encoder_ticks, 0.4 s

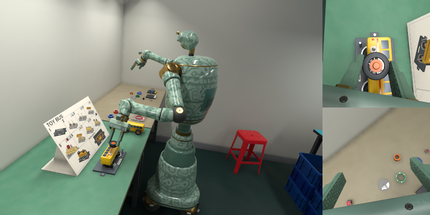R joints 84 13 -58 49 67 -80 -129, 749 -169 327, 64 3 -77, 4 -100 0, 110. L joints -49 25 59 118 56 -106 -68, 47 669 135, -16 53 -83, 95 31 1, 42. Torso joints 393. Base. Camera -653 1249 720, 54 -75 -37, -78 -62 12
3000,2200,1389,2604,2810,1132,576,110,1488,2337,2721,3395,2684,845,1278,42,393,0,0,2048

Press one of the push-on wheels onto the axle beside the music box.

3000,2200,1389,2604,2809,1132,577,110,1485,2339,2725,3377,2679,867,1260,34,393,0,0,2048
